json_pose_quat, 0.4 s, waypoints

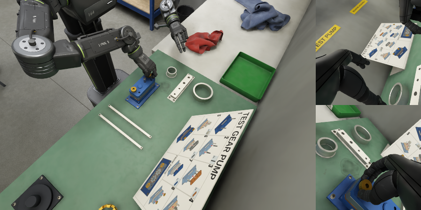R 477 -89 92, 1 1 -100, 99 13 1, 19, tips 13 23 105, 22 52 105, 5 57 104, -9 36 47, -18 35 43. L 540 72 165, 67 -20 -72, -47 64 -61, 80, tips 13 7 104, 20 -85 106, 5 -86 105, -9 -34 55, -19 -34 49. Base. Camera 779 -466 690, -25 40 -88, 80 59 4
{"right": {"position": [0.477, -0.089, 0.092], "rotation": [0.000, -0.658, -0.753, -0.005], "gripper": 0.019, "thumb": [0.013, 0.023, 0.105], "index": [0.022, 0.052, 0.105], "middle": [0.005, 0.057, 0.104], "ring": [-0.009, 0.036, 0.047], "little": [-0.018, 0.035, 0.043]}, "left": {"position": [0.540, 0.072, 0.165], "rotation": [0.292, -0.354, 0.857, -0.236], "gripper": 0.080, "thumb": [0.013, 0.007, 0.104], "index": [0.020, -0.085, 0.106], "middle": [0.005, -0.086, 0.105], "ring": [-0.009, -0.034, 0.055], "little": [-0.019, -0.034, 0.049]}, "base": [0.000, 0.000, 0.000]}

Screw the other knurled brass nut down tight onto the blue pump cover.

{"right": {"position": [0.478, -0.090, 0.092], "rotation": [0.001, -0.658, -0.753, -0.003], "gripper": 0.032, "thumb": [0.013, 0.017, 0.104], "index": [0.021, 0.061, 0.105], "middle": [0.005, 0.064, 0.105], "ring": [-0.009, 0.036, 0.049], "little": [-0.018, 0.034, 0.044]}, "left": {"position": [0.540, 0.071, 0.165], "rotation": [0.292, -0.354, 0.857, -0.235], "gripper": 0.079, "index": [0.020, -0.084, 0.106], "little": [-0.018, -0.034, 0.049]}}
